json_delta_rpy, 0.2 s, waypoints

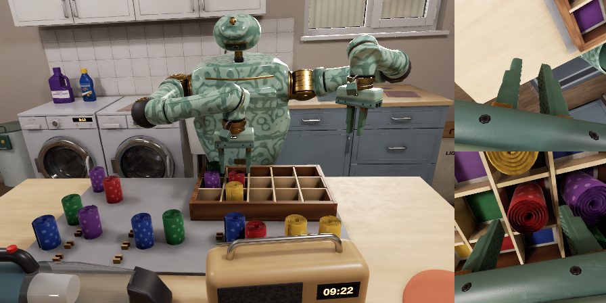R 470 -1 111, 0 0 -100, 1 -100 0, 64. L 433 342 212, 0 -1 -100, -69 -72 0, 20. Base. Camera 1314 63 504, -92 -9 -37, -8 100 -4

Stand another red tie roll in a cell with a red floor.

{"right": {"position": {"x": 1.8, "y": -30.9, "z": 32.8}, "rotation": {"roll": 0.4, "pitch": -0.1, "yaw": -0.5}}, "left": {"position": {"x": -0.6, "y": -0.5, "z": 0.2}, "rotation": {"roll": 0.2, "pitch": 0.0, "yaw": -0.2}}, "base": {"forward": -0.2, "left": -0.3, "turn_left": 0.0}}
